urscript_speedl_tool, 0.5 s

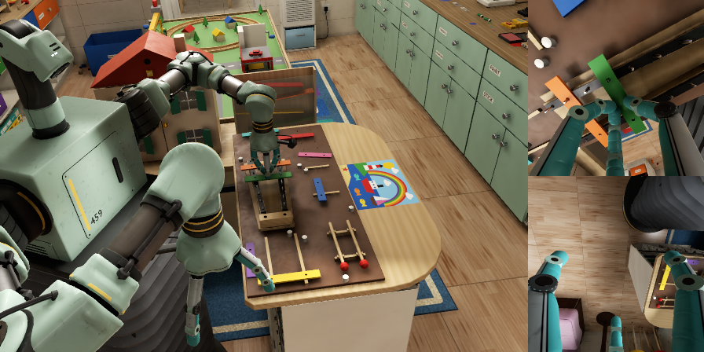R -116 565 465, 0 100 0, 35 0 93, 142, tips 0 -82 147, 71 41 147, -71 41 147. L -50 798 1119, 0 100 -2, 10 -2 -99, 8, tips 0 21 147, 6 -5 145, -4 -5 145. Base. Camera 863, -4 59 81, 100 7 0

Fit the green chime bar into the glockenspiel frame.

speedl(in_tool([0.000, 0.000, 0.000, 0.00, 0.00, 0.00]), a=5) # right
rq_move(0) # right
set_thumb([0.000, 0.000, 0.000]) # right
set_index([0.000, 0.000, 0.000]) # right
set_middle([0.000, 0.000, 0.000]) # right
speedl(in_tool([-0.001, -0.001, 0.007, 0.00, 0.00, 0.00]), a=5) # left
rq_move(237) # left
set_thumb([0.000, 0.000, 0.000]) # left
set_index([0.000, 0.000, 0.000]) # left
set_middle([0.000, 0.000, 0.000]) # left
set_base([0.000, 0.000, 0.000])
